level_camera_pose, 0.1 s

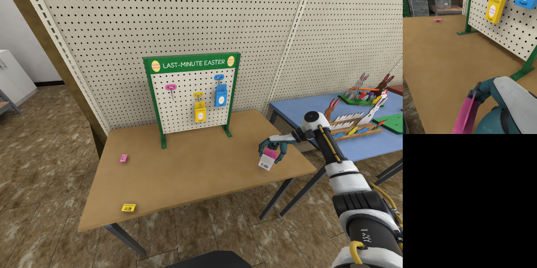R 316 525 439, -29 89 -35, -78 0 63, 51, tips 15 13 124, 23 79 125, 6 79 125, -10 41 58, -22 41 53. Base. Head -15 38. Camera 1432, 1 66 75, 100 -1 0
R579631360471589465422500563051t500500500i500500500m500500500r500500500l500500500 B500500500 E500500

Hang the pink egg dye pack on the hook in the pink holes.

R579631360471589465422500563037t501512499i499494500m500494499r500501498l500501498 B500521500
